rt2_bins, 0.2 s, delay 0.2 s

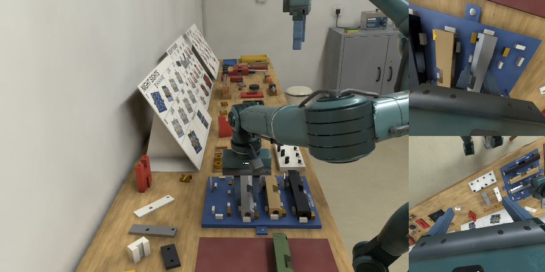R 399 -119 342, 0 0 -100, 0 100 0, 110. L 481 187 22, 0 0 -100, 97 23 0, 29. Base. Camera 323 894 510, 31 -86 -41, -95 -32 -6

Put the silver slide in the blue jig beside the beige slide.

0 128 128 128 128 128 128 0 128 127 127 129 127 128 154 128 128 128
